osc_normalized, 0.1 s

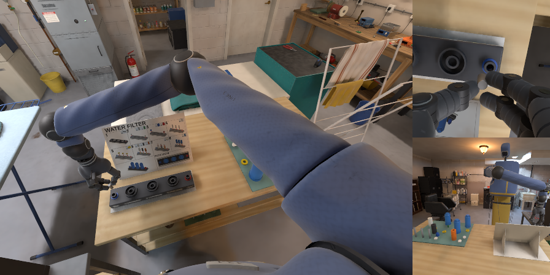R 574 362 154, 0 -1 -100, -18 98 -1, 3, tips 0 -14 177, 15 15 179, -15 9 177. Head -9 48. Camera 136 -12 879, 66 -11 -74, -16 -99 0

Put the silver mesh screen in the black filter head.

[-0.006, 0.037, -0.061, 0.000, 0.000, 0.000, 1.00, 0.000, 0.000, 0.000, 0.000, 0.000, 0.000, 0.000, 0.000, 0.000, 0.000, 0.000]
